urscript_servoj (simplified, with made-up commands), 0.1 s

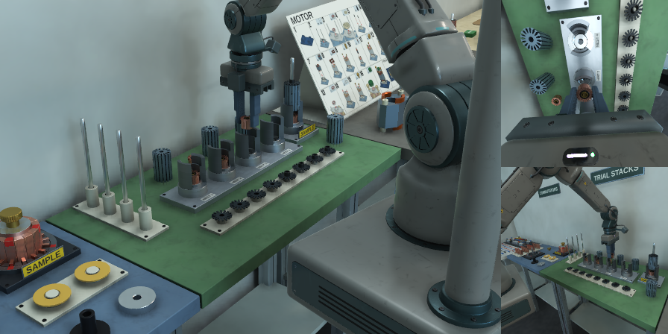R joints 14 43 7 90 -7 47 74, 619 -90 893, 0 0 -100, -98 -20 0, 28. Torso joints 521. Camera -406 765 1407, 69 -58 -43, -65 -76 -1
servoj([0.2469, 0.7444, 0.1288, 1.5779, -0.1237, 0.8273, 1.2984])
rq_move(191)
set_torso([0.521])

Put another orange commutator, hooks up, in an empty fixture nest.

servoj([0.2439, 0.7663, 0.1245, 1.5805, -0.1251, 0.8027, 1.2996])
rq_move(214)
